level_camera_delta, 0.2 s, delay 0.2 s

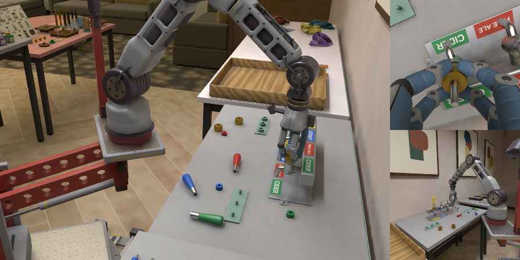R 297 569 995, 1 100 -1, 59 0 81, 4, tips 19 -10 145, 18 10 145, -18 9 145, -18 -10 145. Base. Camera 700, 1 45 89, 100 -2 0

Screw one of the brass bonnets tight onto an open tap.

R500501499501602500496t497511495i503479489m503483492r503518491 B500500500
